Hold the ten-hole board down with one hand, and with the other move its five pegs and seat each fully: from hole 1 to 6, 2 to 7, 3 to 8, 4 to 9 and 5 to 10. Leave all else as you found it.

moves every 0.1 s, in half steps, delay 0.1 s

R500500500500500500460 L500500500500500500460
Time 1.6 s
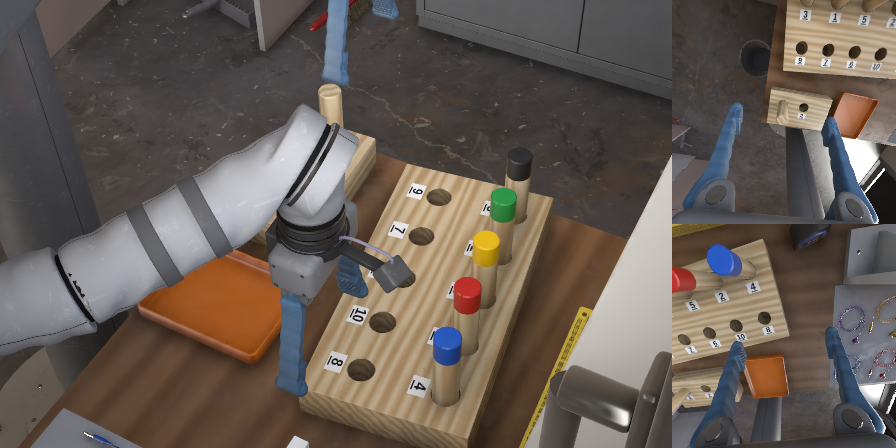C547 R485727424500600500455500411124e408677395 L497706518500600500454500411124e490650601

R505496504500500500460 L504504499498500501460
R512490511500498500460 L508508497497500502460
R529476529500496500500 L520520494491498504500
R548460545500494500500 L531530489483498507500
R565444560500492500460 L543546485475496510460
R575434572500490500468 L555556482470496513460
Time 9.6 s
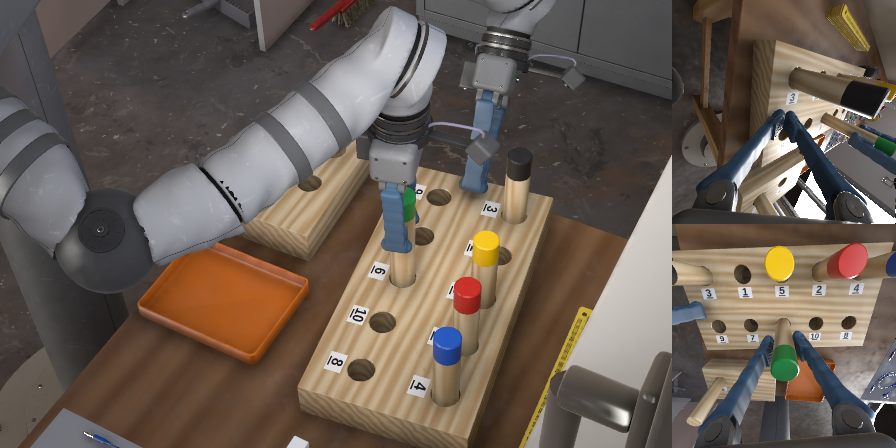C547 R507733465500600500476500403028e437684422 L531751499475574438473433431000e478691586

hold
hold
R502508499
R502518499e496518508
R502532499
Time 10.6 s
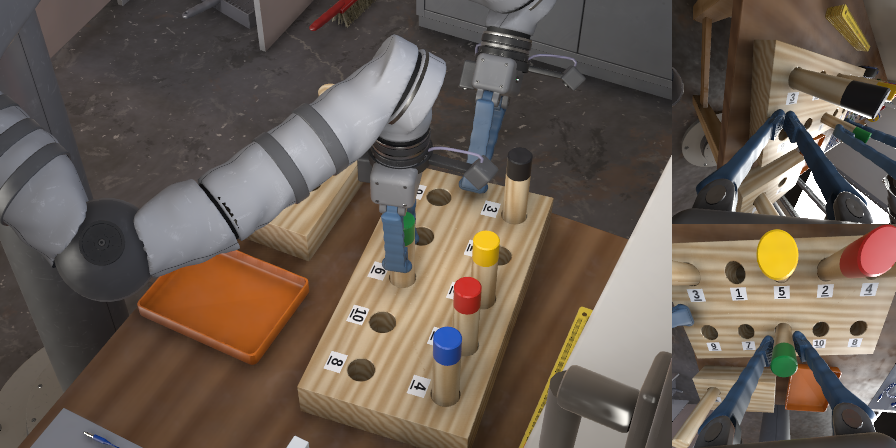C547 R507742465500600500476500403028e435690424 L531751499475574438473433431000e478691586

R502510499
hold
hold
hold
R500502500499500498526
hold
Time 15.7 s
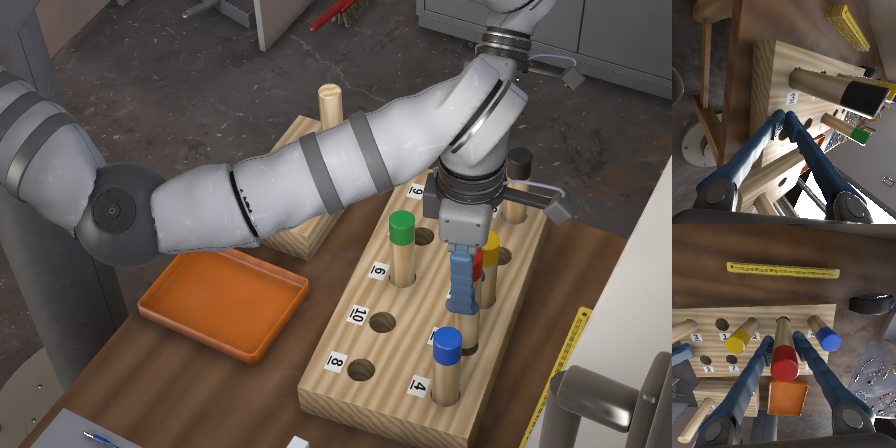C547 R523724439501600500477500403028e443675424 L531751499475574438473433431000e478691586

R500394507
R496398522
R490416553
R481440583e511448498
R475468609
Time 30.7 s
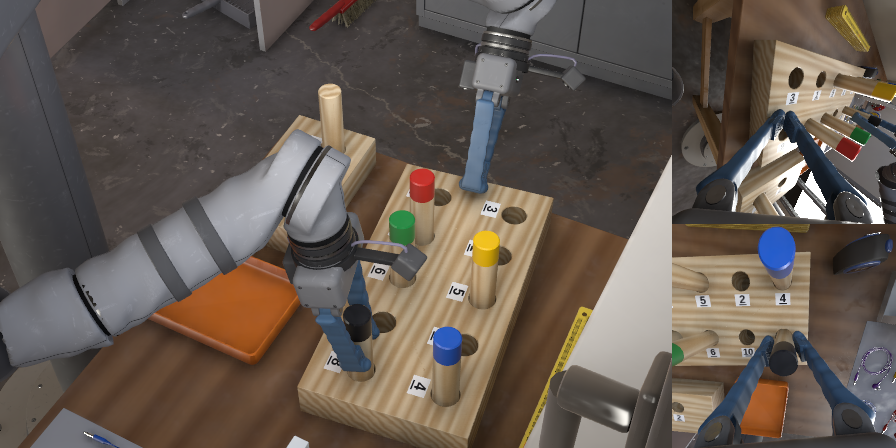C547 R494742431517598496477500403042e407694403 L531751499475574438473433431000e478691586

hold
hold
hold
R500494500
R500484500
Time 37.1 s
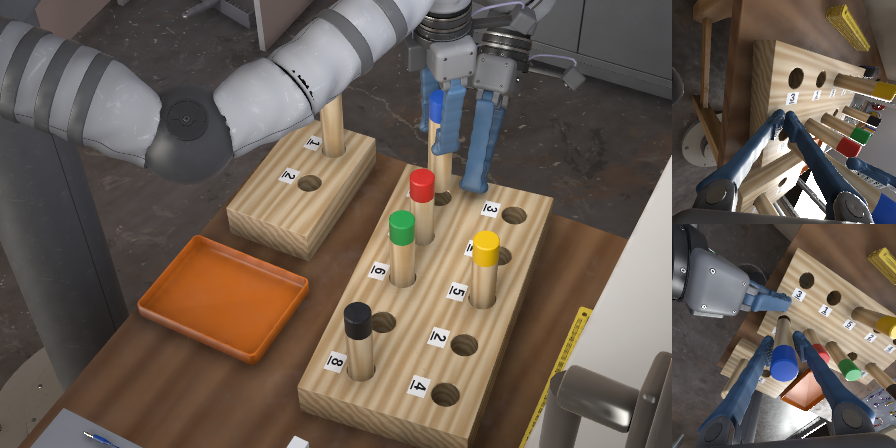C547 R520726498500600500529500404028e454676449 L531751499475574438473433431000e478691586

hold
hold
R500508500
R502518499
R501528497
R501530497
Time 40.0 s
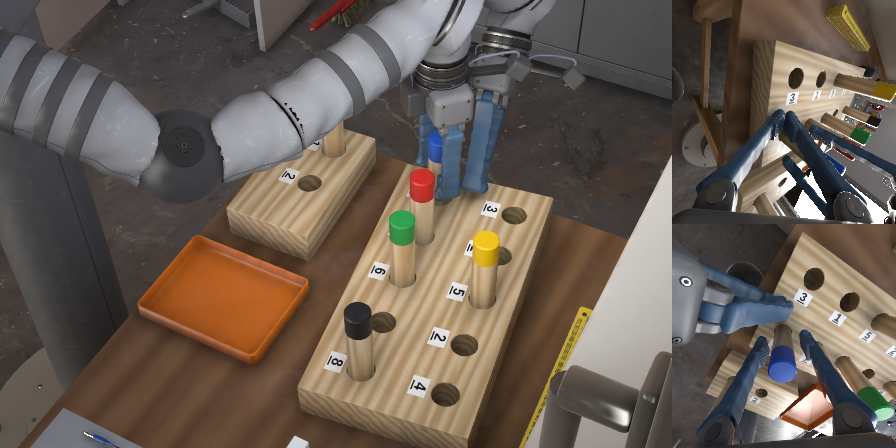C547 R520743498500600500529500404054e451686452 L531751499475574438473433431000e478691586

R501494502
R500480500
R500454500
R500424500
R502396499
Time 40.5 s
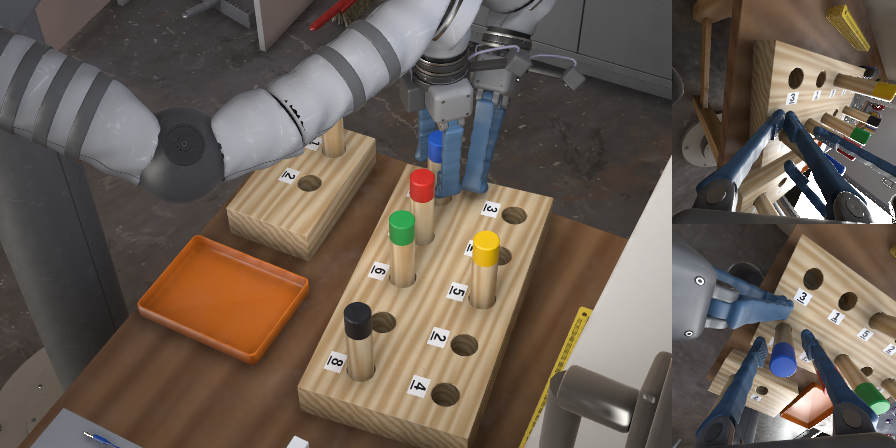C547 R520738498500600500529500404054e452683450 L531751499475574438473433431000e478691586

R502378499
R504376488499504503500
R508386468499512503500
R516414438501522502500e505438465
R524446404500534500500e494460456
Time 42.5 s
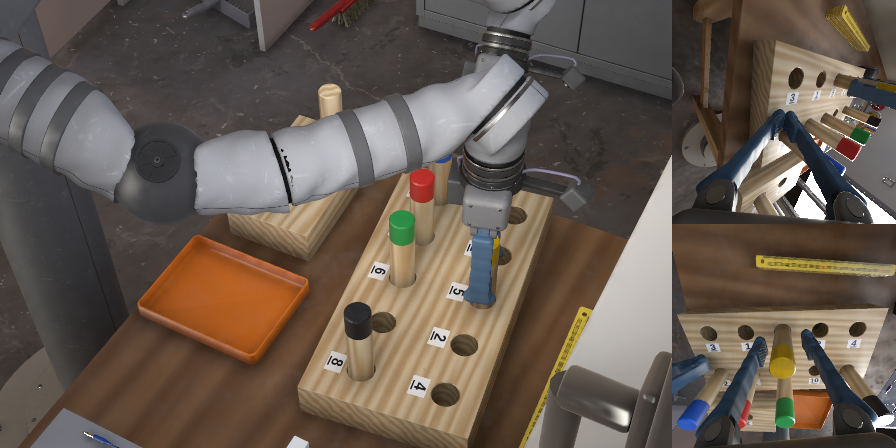C547 R530741455500600500476500403054e449677437 L531751499475574438473433431000e478691586

hold
R500502500500500500460
R500500500500500500469
hold
hold
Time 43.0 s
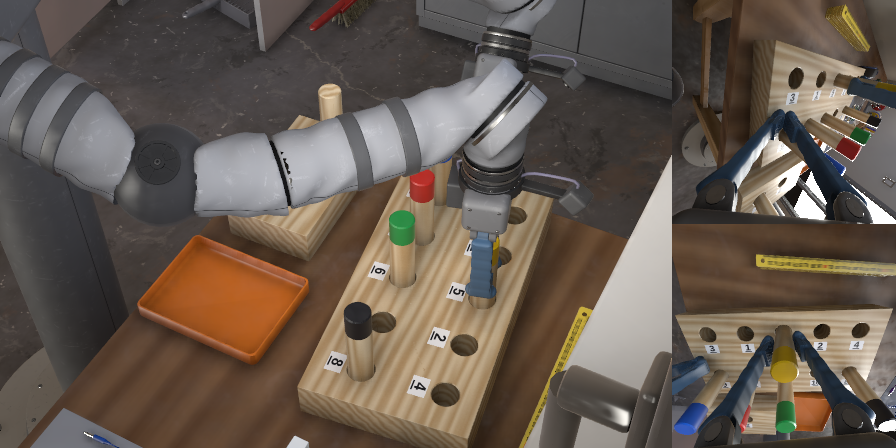C547 R530742455500600500476500403028e449678437 L531751499475574438473433431000e478691586

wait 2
R502490499
R502476499
R502452499
R500430500
R500416500
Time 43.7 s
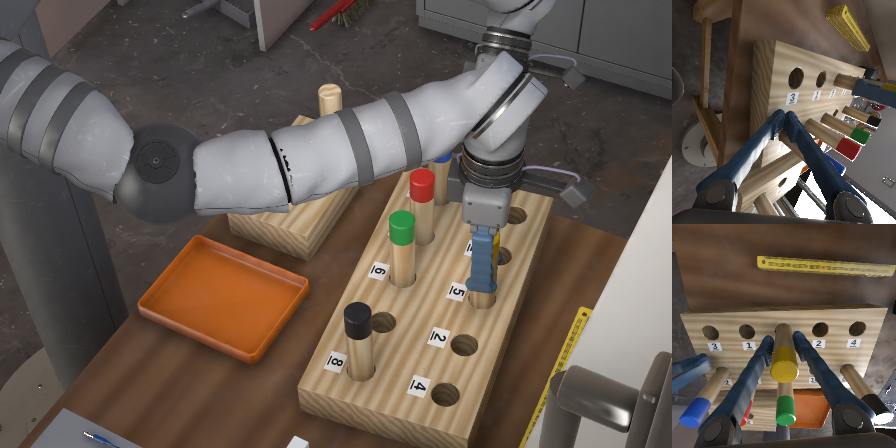C547 R530739456500600500476500403028e449676436 L531751499475574438473433431000e478691586

R496412498
R477424494
R453440488
R422464478
R399482472e433514405
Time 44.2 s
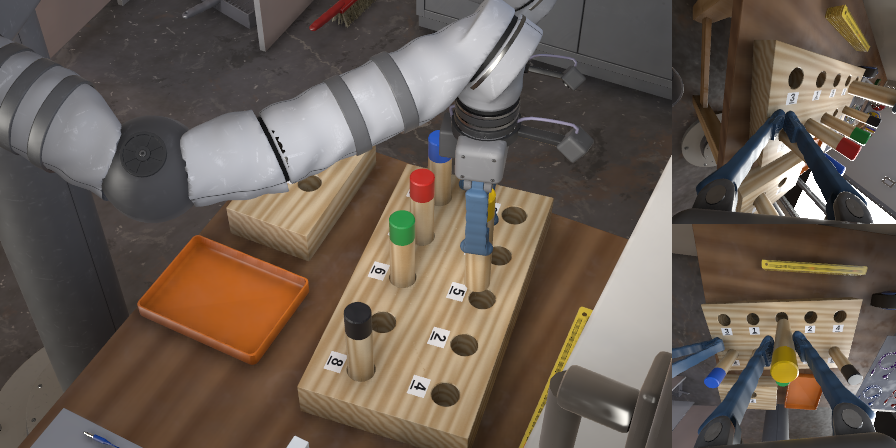C547 R525721454501600500476500403028e446670426 L531751499475574438473433431000e478691586

R386500471
R390510473
R411522479
R431532484
R459534489
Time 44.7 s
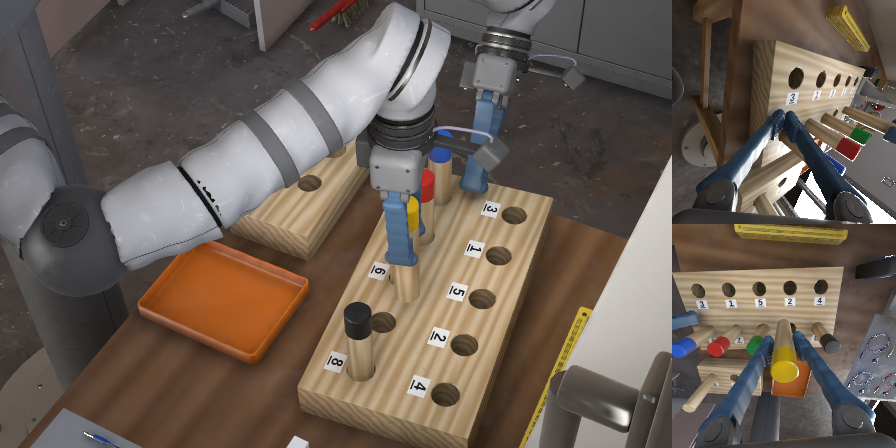C547 R504722449501600500476500403028e431674409 L531751499475574438473433431000e478691586

R479530495
R493518497
hold
R500504500
hold
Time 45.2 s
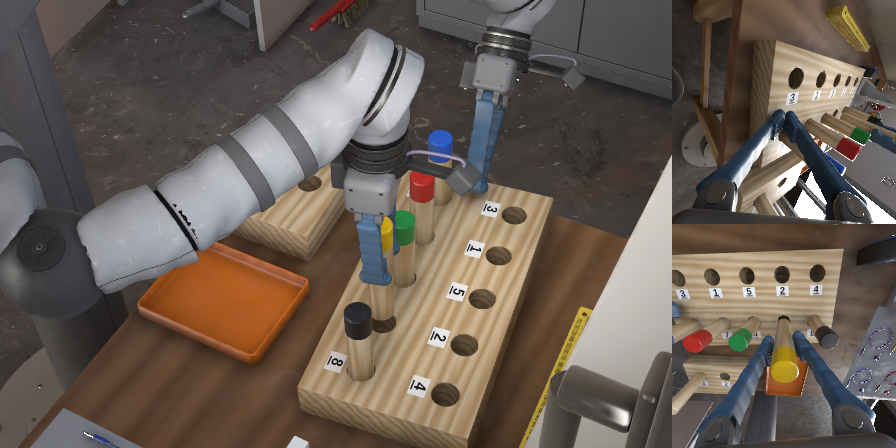C547 R500726448500600500476500403028e429676408 L531751499475574438473433431000e478691586

hold
hold
R502510499
R502518499
R500526500
R500528500
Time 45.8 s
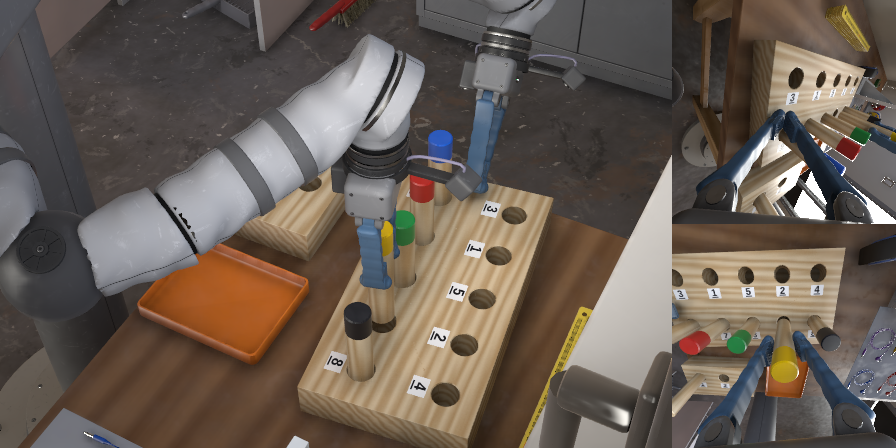C547 R500728448500600500476500403028e429677408 L531751499475574438473433431000e478691586

R500528500e493524507
R503524501
R503514501
hold
hold
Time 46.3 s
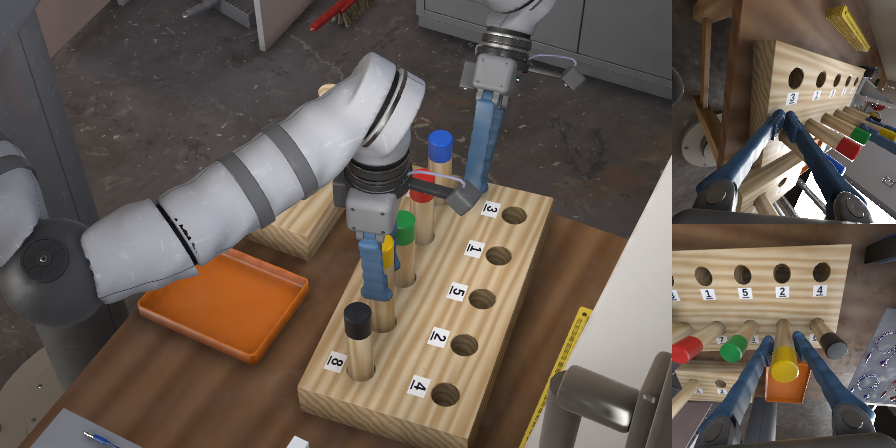C547 R500733448500600500476500403028e428681409 L531751499475574438473433431000e478691586

R500500500
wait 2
R500508500
R500518500
R500532500
R502542499
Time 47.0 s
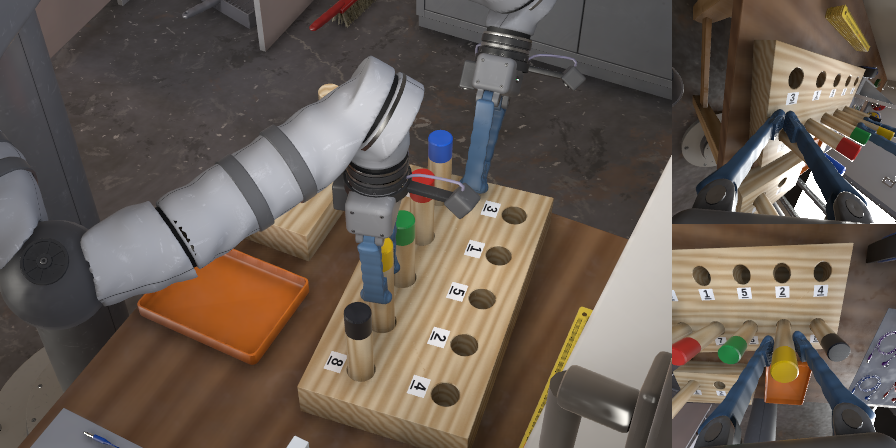C547 R500735448500600500476500403028e427681410 L531751499475574438473433431000e478691586

R500542500
R502536499
R500524500
R500516500
hold
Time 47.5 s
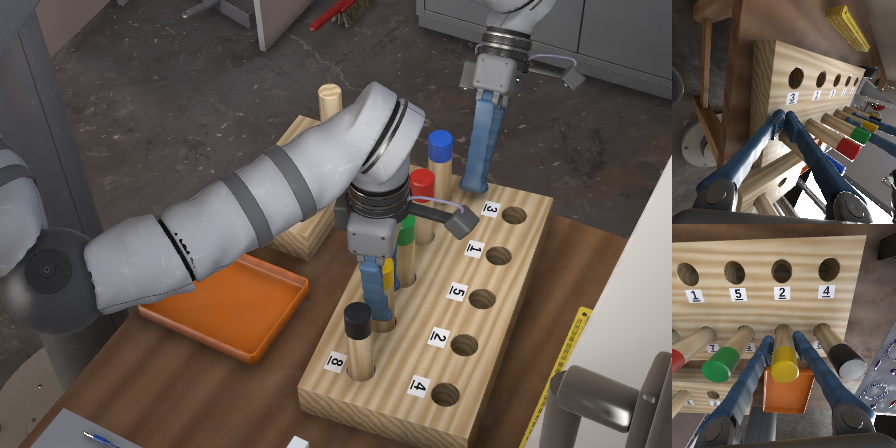C547 R500742448500600500476500403028e426686411 L531751499475574438473433431000e478691586

R502504499
hold
hold
hold
R500500500
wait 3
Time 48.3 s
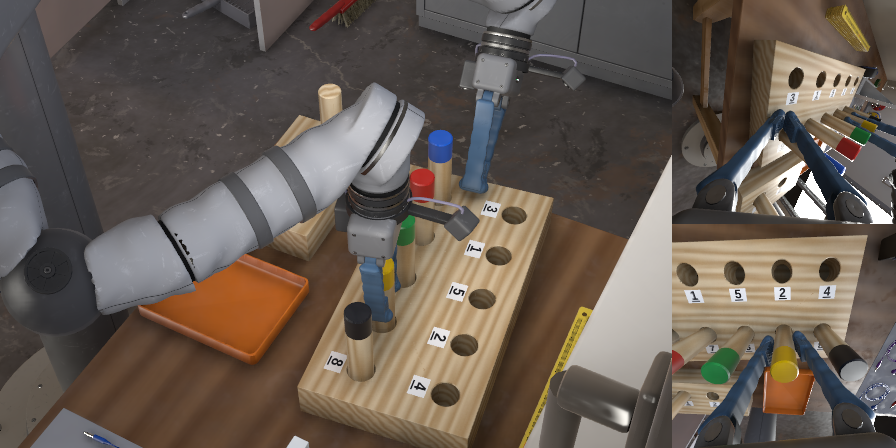C547 R500742448500600500476500403028e426686411 L531751499475574438473433431000e478691586

R502500499500500500526
hold
hold
hold
hold
hold
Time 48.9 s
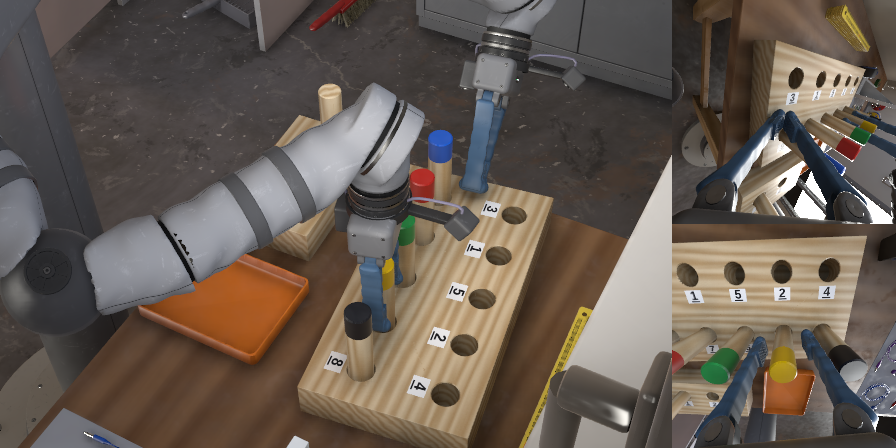C547 R500742448500600500476500403054e426686411 L531751499475574438473433431000e478691586

R500498500 L500508500
R500490500 L498500501
R500474500 L499488503
R500448500 L500466507
R498424501 L501444519
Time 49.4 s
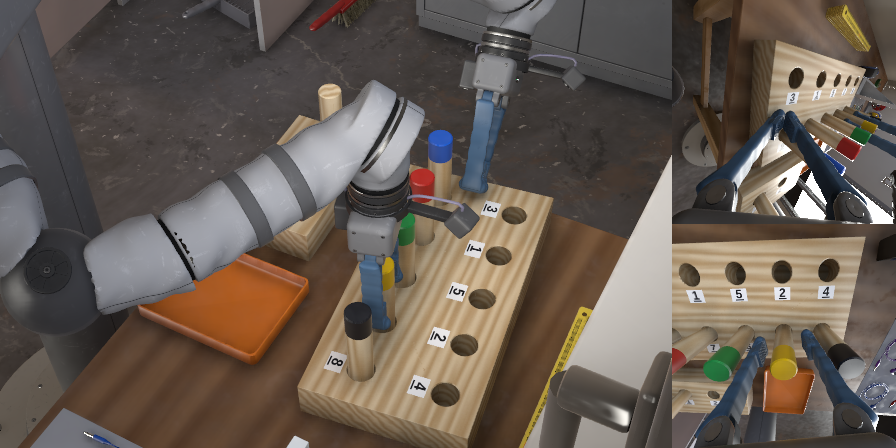C547 R500740448500600500477500403054e427683410 L530750499475575438473433431000e479691587

R496404501 L503432539
R485396503 L504430555
R466402506 L504436563
R450416508501500502526e485446467 L503444558498500501540
R445436511 L502454549498500501540
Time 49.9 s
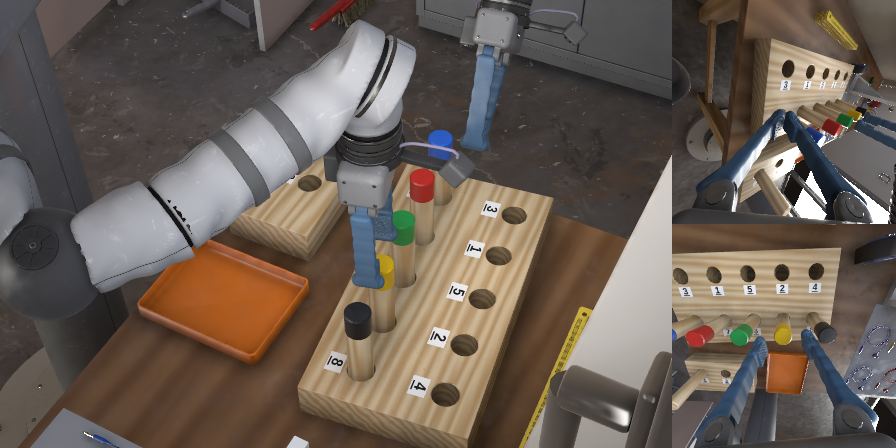C547 R498722448501600500476500403054e428673406 L531737507476575438473434431000e480688597

R451454509 L503464539498500501540
R463470506 L502476528501502502540
R476482504 L502484518501502502540
L501492509501500502534
L501498502500500500500
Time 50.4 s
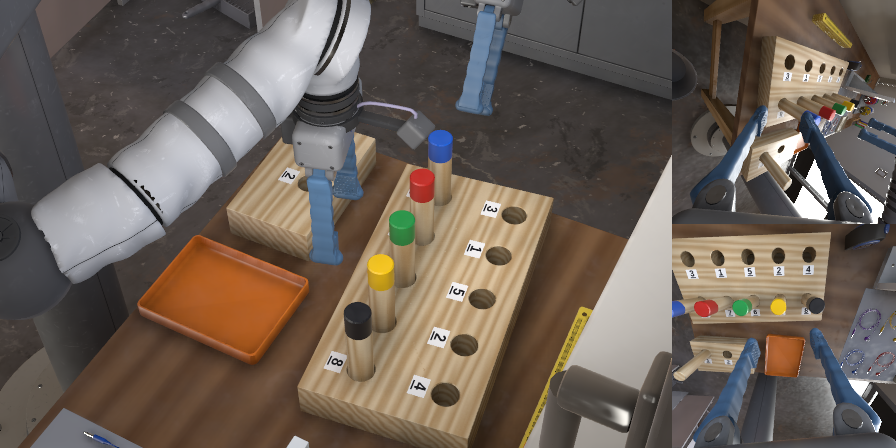C547 R489712450500600500476500403080e424666400 L532730515476575438473433431062e480685604

L500500500
hold
hold
hold
hold
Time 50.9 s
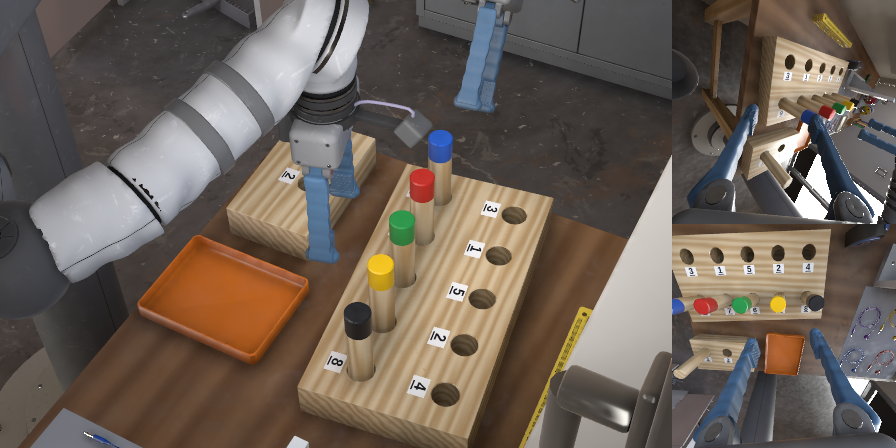C547 R488711450500600500476500403080e424665400 L532730516476575438473433431080e480685605

hold
hold
hold
hold
hold
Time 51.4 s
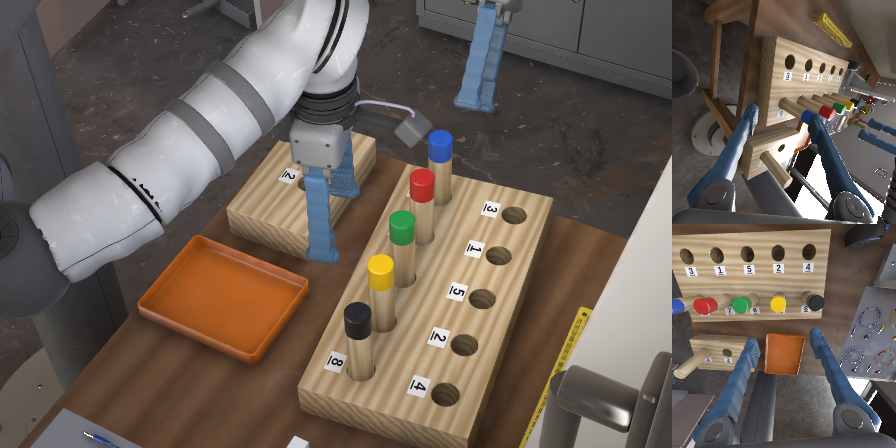C547 R488711450500600500476500403080e424665400 L532730516476575438473433431080e480685605

done
